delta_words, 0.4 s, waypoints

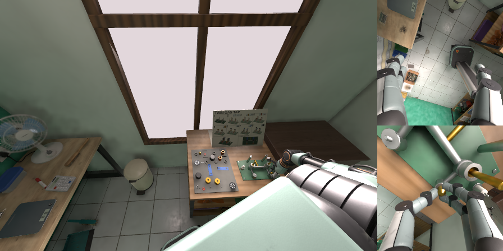R 546 808 344, 3 100 5, 59 -6 81, 2, tips 0 -11 144, 12 11 146, -12 5 145. L -554 340 26, 0 100 1, 90 -1 43, 126, tips 0 75 145, 12 -74 147, -12 -74 147. Base. Head -26 46. Camera 862, 0 72 70, 100 0 0

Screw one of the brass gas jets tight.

R left 4 up 1 away 3 cw 50 close 2t500509496i500491497m500495498 L left 1 tipaway 0 B500500500
